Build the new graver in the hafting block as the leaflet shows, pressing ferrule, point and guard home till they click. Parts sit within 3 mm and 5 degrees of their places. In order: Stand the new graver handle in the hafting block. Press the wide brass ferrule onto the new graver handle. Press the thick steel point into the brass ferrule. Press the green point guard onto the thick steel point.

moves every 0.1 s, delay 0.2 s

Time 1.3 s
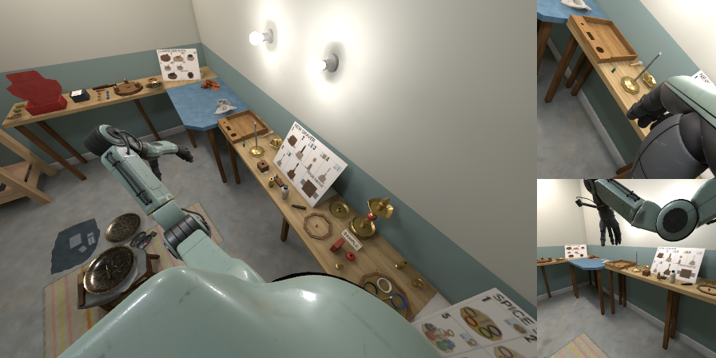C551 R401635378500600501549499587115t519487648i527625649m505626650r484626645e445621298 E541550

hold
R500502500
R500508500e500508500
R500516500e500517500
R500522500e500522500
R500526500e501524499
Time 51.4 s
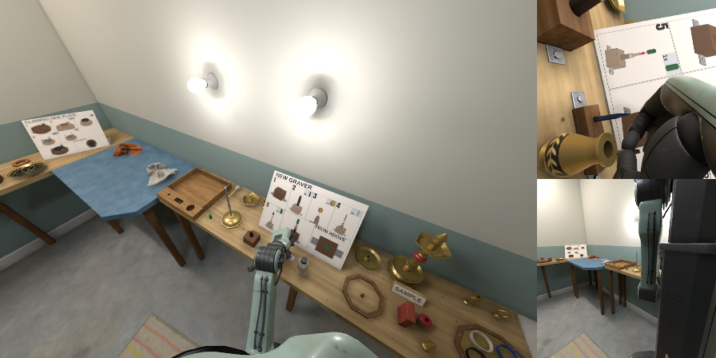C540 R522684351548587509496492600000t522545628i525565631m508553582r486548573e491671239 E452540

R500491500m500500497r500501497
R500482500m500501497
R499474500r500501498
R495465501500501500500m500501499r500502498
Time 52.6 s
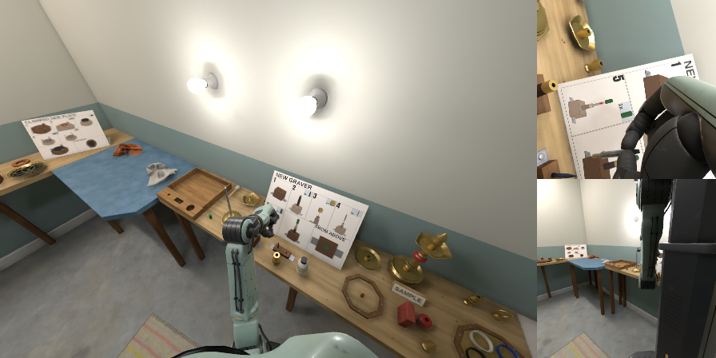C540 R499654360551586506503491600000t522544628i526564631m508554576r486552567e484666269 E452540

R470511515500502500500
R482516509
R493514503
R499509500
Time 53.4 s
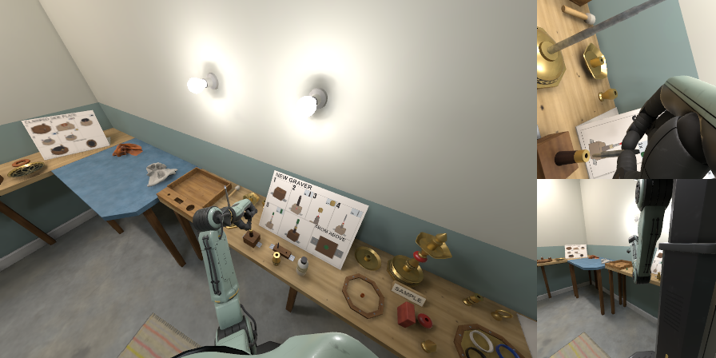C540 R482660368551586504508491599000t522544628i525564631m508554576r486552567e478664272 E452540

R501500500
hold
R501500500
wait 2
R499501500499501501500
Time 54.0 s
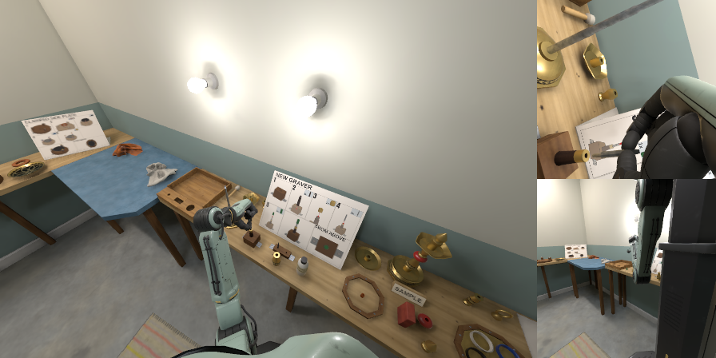C540 R483660368551586504508491599000t522544628i525564631m508554576r486552567e478664272 E452540

R499503500499500502500
R499505500499500502500
R500506500
R500506500
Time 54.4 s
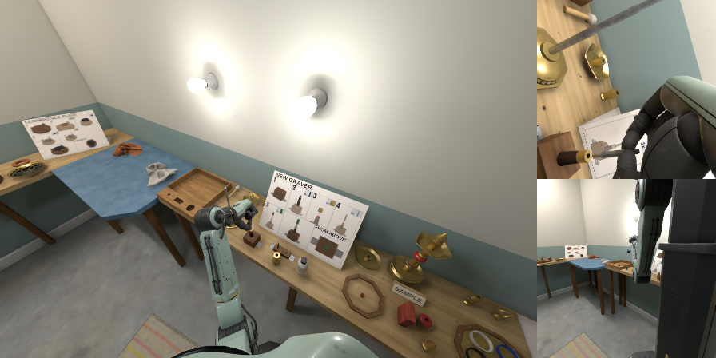C540 R482661368549587502508492599000t522544628i525564631m508554576r486552567e478664272 E452540

R500506500
hold
hold
hold
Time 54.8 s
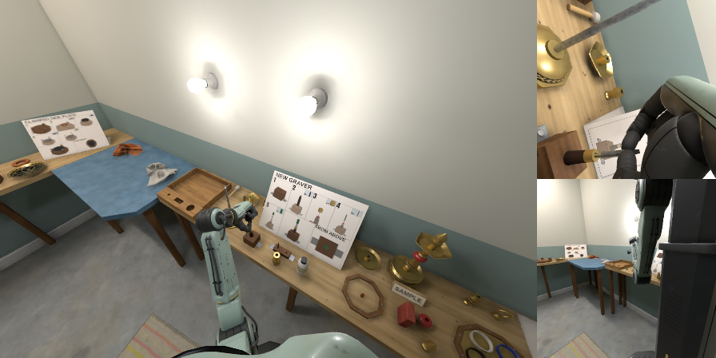C540 R482664369549587502509493599000t522544628i525564631m508554576r486552567e479665271 E452540

R500503500t502512494i502489493
R500506500i502488493
R500507500t502513494
R500506500t502509496i501491495
R500506499
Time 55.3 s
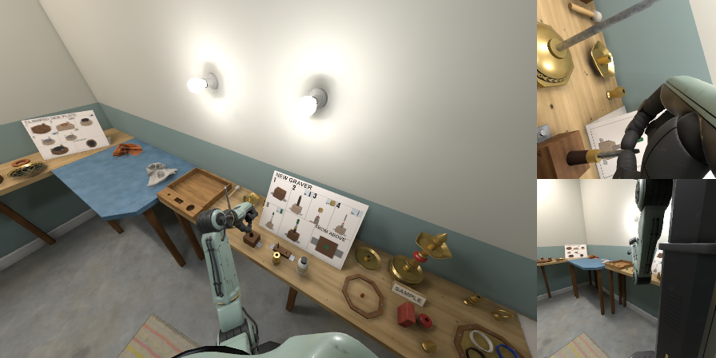C540 R482666369549587502509492599000t522544629i531563630m508554576r486552567e479665270 E452540

R500507499t504511494i496491494
Rt505512494i500489494
Rt506513493i502488493
R501501500t506513494
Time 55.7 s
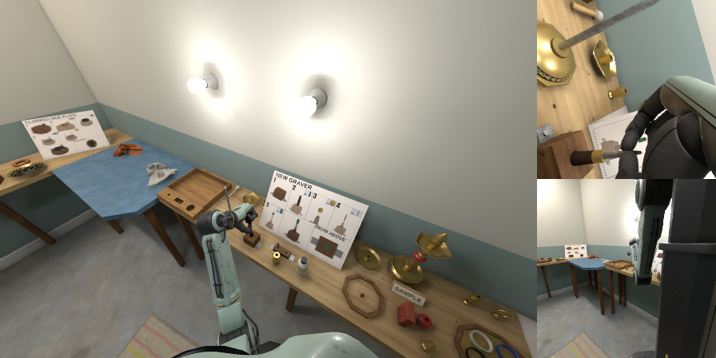C540 R482667369549587503509492599000t520544628i525564631m508554576r486552567e479665270 E452540

R501498500
R500495500
R500494500t504511495i502490494
R500496499t503507497i501493496
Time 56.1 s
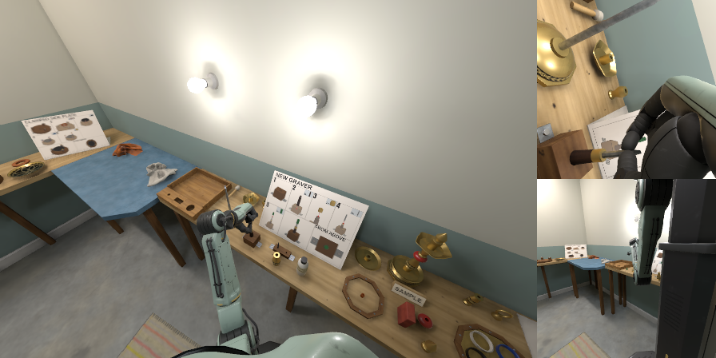C540 R482666368549587502508493599000t522545628i525564631m508554576r486552567e479665270 E452540

R500498500
hold
R500500500
hold
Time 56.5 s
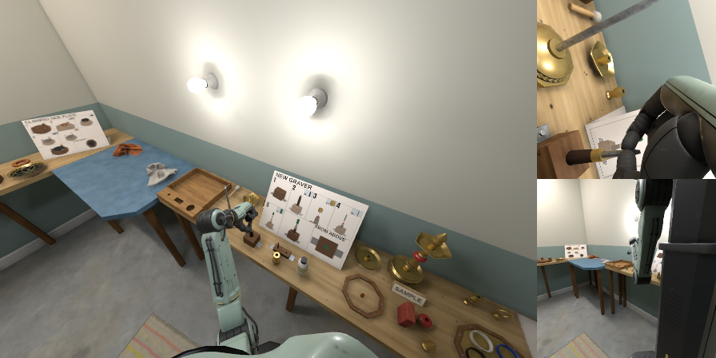C540 R482665369549587502508493599000t522545629i525564631m508554576r486552567e479665271 E452540

R500503500t503508496i502492495
R500506500
hold
R500501500t502509496
Ri501491494
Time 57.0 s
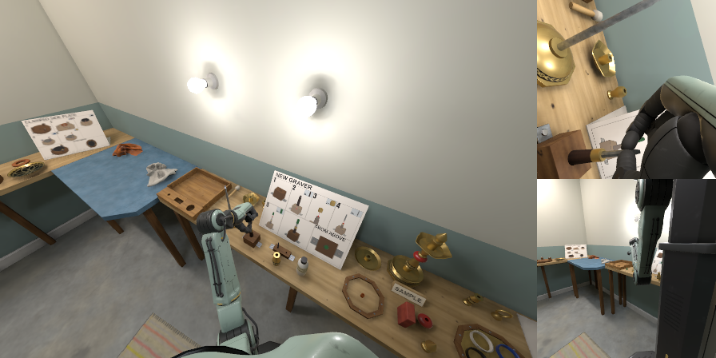C540 R482666369549587502509493599000t523545628i526564631m508554576r486552567e479665270 E452540

Rt502510496i501490494
Rt502507497i501493496
Rt501502499i501497499
Rt501500500i501500500
Rt500499500i500501500
Rt500499500i500502500
Rt500498500
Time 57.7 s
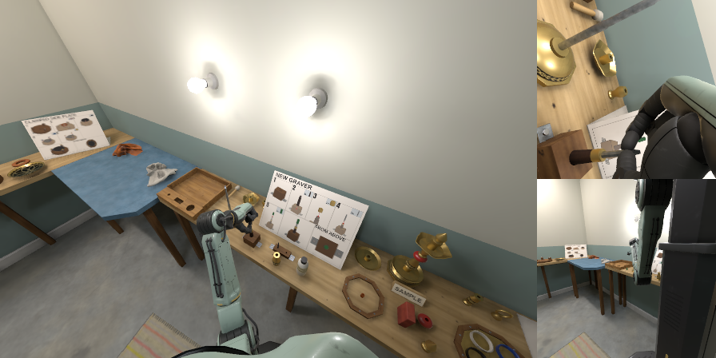C540 R482666369549587502509493599000t523544629i525565632m508554576r486552567e479665270 E452540

Rt500496500i500503500
Rt500493500i499508499m500499504r500498504
Rt500490502i498511499m500498508r500497507
Rt500493500i498509499m500498509r500497509
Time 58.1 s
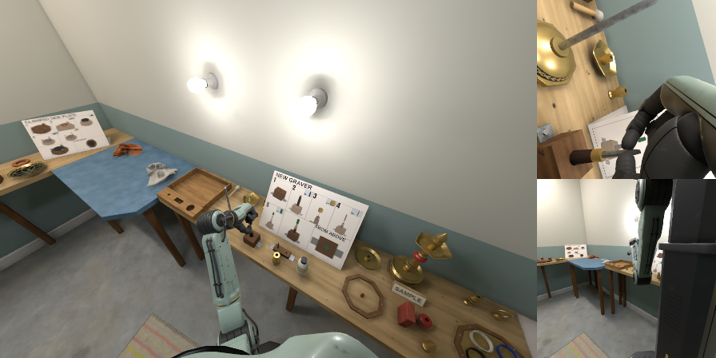C540 R482666369549587502509493599002t522540629i525569631m508553577r486552568e479665270 E452540

Rt500497500m500500507r500498508
Rt500501499m500501506
Rr500500503
Rr500500502
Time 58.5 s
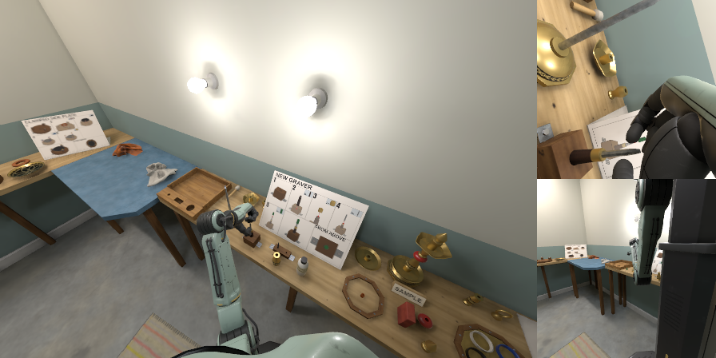C540 R482666369549587502509493599012t522534629i523578630m508552587r486548578e479665270 E452540

hold
hold
R496492500m499500501
R492484500
R486476500
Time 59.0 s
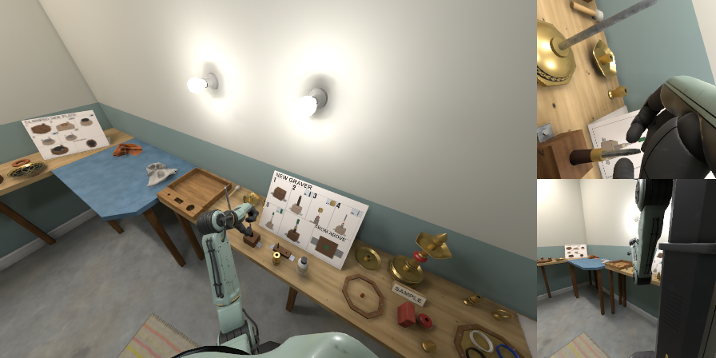C540 R482666368549587502509493599011t522535629i523578630m508553589r486548580e479665271 E452540

R479471501
R468474503
R458481506
R453494511500499499500
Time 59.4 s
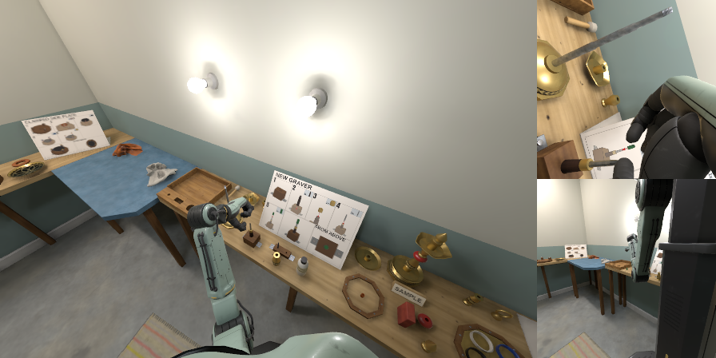C540 R474655369549587503508492599011t522535629i523578630m507552590r486548580e472661279 E452540

R451506515
R454514518500500500500
R458519522
R461523527500500500500
